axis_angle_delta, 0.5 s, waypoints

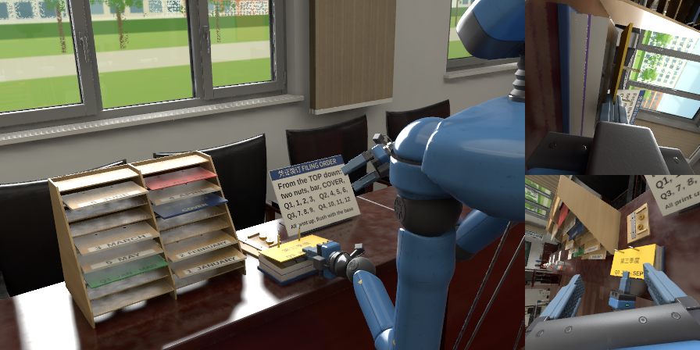R 589 -87 1031, 49 70 -51, 25 -68 -69, 94. L 604 70 832, 99 -2 -12, 12 0 99, 2. Base. Camera -483 953 1509, 79 -53 -30, -57 -82 -3

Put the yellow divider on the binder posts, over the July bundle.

right position: 0.0 0.0 0.0
left position: 0.0 0.0 0.1; rotation: -0.19 -0.69 0.70 0.2; gripper: 1.4
base: 0.0 0.0 0.0
